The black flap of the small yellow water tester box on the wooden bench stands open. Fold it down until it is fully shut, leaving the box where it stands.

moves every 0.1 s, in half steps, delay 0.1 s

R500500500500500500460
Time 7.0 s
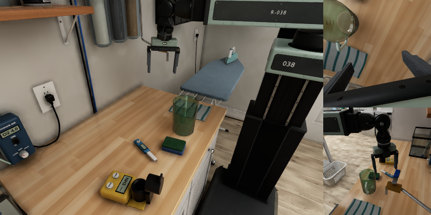C532 R503577454493600505401494490110e532510445

R492498488499502506460
R484498468498502514460
R467494443499504522500
R449488419503508528500
R437484407505510528500
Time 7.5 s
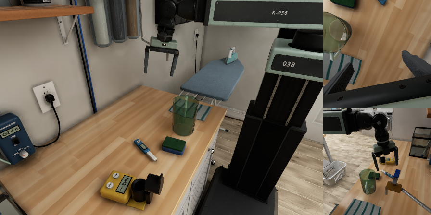C532 R496576443479598506402480493110e535510435

R436480405505508528500
R441478403504508526460
R451480401503508523460
R460480396501506522460
R470480392499506522460
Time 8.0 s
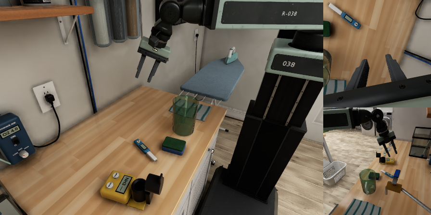C532 R481571416459590512409458499028e534510410

R484480391500506520500
R493482389500506515500
R504486390499506513500
R515488390497506512500
R526492391496508509500
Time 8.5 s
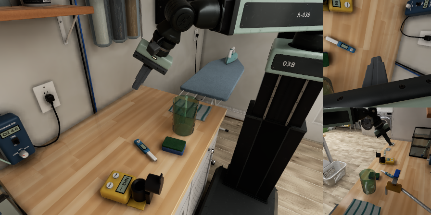C532 R481567386448584515416446505000e540510384

R536496393496508505500
R543498396495506502500
R550498400493506501500
R557500403493508501500
R560502407493508501500
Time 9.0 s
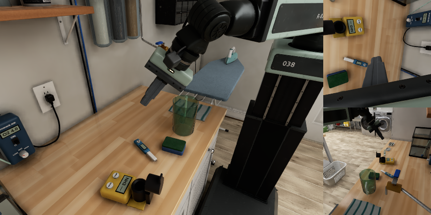C532 R493566358446583515418444514000e550510362

R566502409496508500500
R569502415496510500500
R567502425495510502500
R556502440496508500500
R536502464496504498500
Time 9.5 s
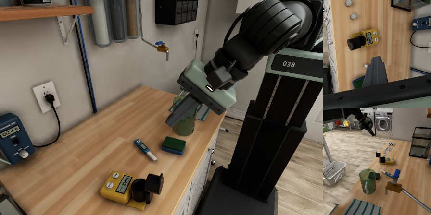C532 R510566336446582517421443523000e564511343

R513500486
hold
hold
R500502500
R500506500
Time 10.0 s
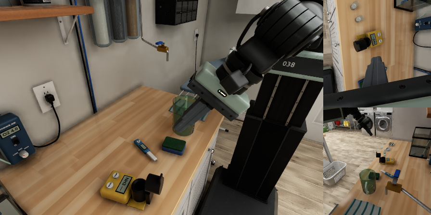C532 R512566334446583516421444524000e566510342

R500516500e500516500
R500526500e500528500
R500536500e500536500
R500546500e497542501
R500554500e493544501
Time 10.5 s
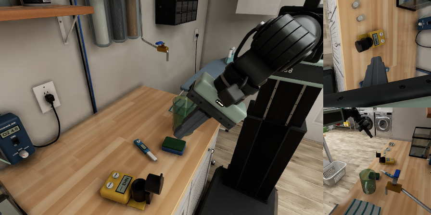C532 R512574334447583516420444524000e565518342

R500556500e493544501
R500554500e496544500
R500554500e497544501
R500552500e498544499
R500550500e500544500
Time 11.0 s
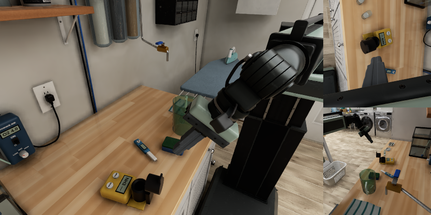C532 R512587334448584516420446524000e564531342

R500550500e500544500
R500550500e500544500
R500552500e498544499
R500552500e498544499
R500550500e500544500
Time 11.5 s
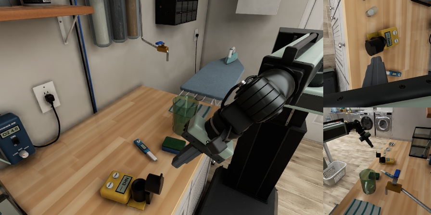C532 R512599334448584516420446524000e565543342

R500550500e500544500
R500550500e500544500
R500552500e497544501
R500550500e498544499
R500552500e500544500
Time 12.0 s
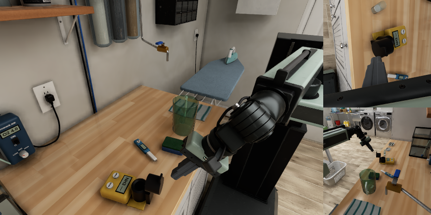C532 R512612334448584516420445524000e565556342

R500548500e500544500
R500540500e505544498
R500528500e507534499
R500514500e503516499
hold
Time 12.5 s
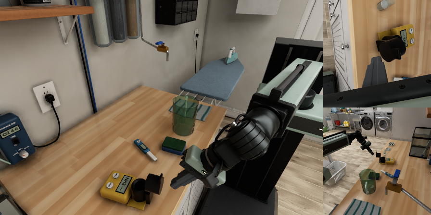C532 R512621334446583516421444524000e565565342

hold
R489498499501500503500
R474496499
R465488499503500508500
R460480501503500512500
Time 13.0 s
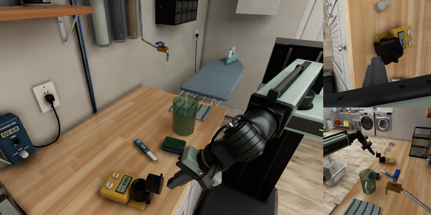C532 R507619334444581517422441523000e562565341

R460476506503500517500
R460472510505500518500
R459474512506500516500
R457480513503500512500
R454488514503500508500
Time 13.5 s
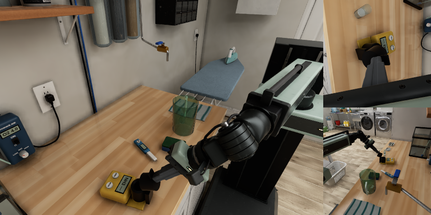C532 R496613337434572520431431521000e559565341

R453494516
R454500514500500500500
R454504514
R462506511499500497500
R472508509498500495500
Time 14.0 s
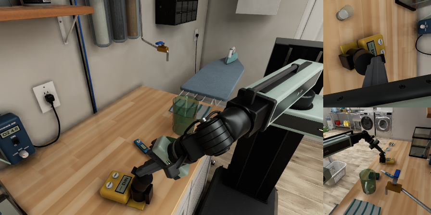C532 R484614341434572520431431521000e548565343

R482508505499500493500
R487506505498500495500
R489506504498500495500
R493506501
R496504500
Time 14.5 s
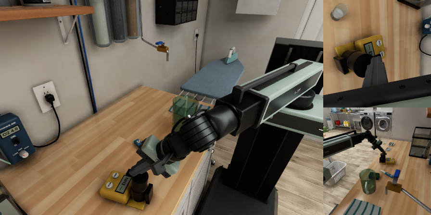C532 R480616342437576519428435522000e542565345

R497502501
R497502503499500497500
R497502501
R497502501
hold
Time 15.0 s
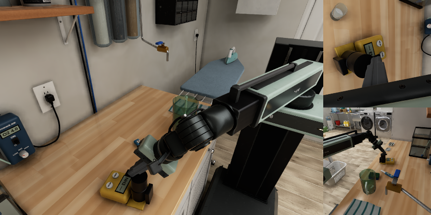C532 R480616342438577519427436522000e541565345

R500502500
R500502500499500497500
hold
hold
hold
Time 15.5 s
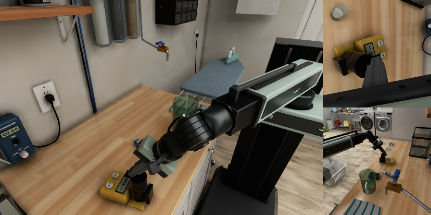C532 R479617342439577518426436523000e540565345

R500496500
R500486500e498484499
R500470500e498470499
R500456500e503460499
R500444500e505454498
R500440500e508454497
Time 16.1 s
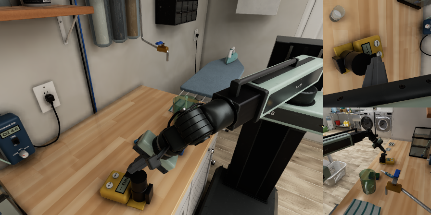C532 R479610342439577518426436522000e541557345

R500444500e505456498
R500448500e501456498
R500450500e500456500
R500450500e500456500
R499450502e500456500
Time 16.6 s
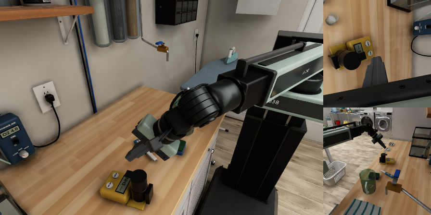C532 R480597342438576519427435522000e541544345

R499456502e496456500
R500472500e494466499
R500488500
hold
hold
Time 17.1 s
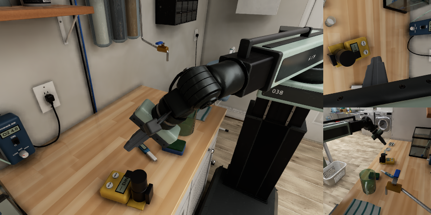C532 R479589342439577518426437523000e540538345

hold
R500500500500500500540
R500500500500500500540
R500498500500500500540
R500498500500500500540
R500500500500500500540
R500500500500500500540
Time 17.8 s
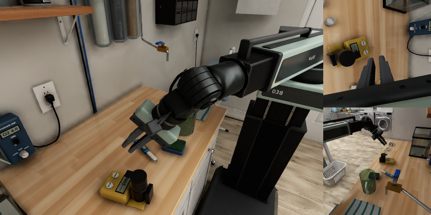C532 R479589342439577518426436523039e540538345

R500500500500500500540
R500500500500500500540
R500500500500500500530
hold
hold
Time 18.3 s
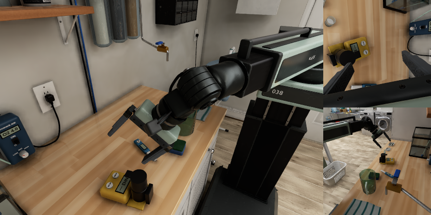C532 R479589342439577518426436523110e540538345

hold
hold
hold
hold
hold
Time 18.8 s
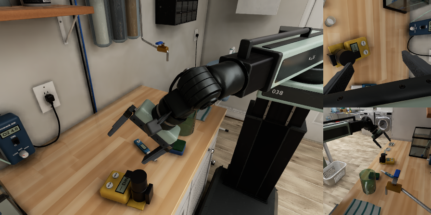C532 R479589342439577518426436523110e540538345

hold
hold
hold
hold
hold
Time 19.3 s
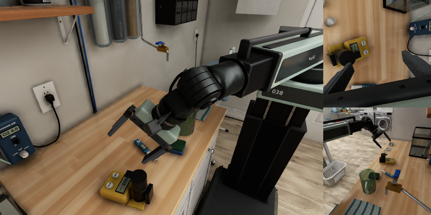C532 R479589342439577518426436523110e540538345

done
